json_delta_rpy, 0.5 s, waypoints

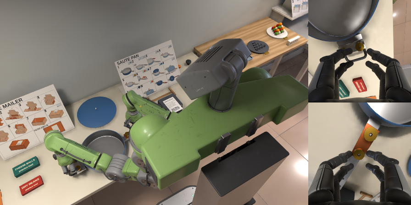R 491 113 886, 0 0 -100, 81 58 0, 32, tips 19 -24 146, 18 24 146, -18 23 147, -18 -24 147. L 418 507 918, 0 0 -100, -97 25 0, 33, tips 18 24 146, 18 -25 146, -18 -24 147, -18 24 147. Base. Camera -262 354 2041, 57 -28 -77, -48 -88 -3

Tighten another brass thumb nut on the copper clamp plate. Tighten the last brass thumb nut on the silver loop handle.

{"right": {"position": {"x": 7.8, "y": 10.3, "z": 0.7}, "rotation": {"roll": -0.3, "pitch": -0.1, "yaw": 40.7}, "thumb": {"thumb_x": 0.1, "thumb_y": -0.5, "thumb_z": 0.0}, "index": {"index_x": 0.0, "index_y": 0.5, "index_z": 0.0}, "middle": {"middle_x": 0.0, "middle_y": 0.0, "middle_z": 0.2}, "ring": {"ring_x": 0.0, "ring_y": -0.1, "ring_z": 0.0}}, "left": {"position": {"x": 0.1, "y": 0.1, "z": -0.1}, "thumb": {"thumb_x": 0.0, "thumb_y": 0.2, "thumb_z": 0.0}, "index": {"index_x": 0.0, "index_y": 0.1, "index_z": 0.3}, "middle": {"middle_x": 0.0, "middle_y": 0.7, "middle_z": -0.1}, "ring": {"ring_x": 0.0, "ring_y": 0.1, "ring_z": -0.1}}}
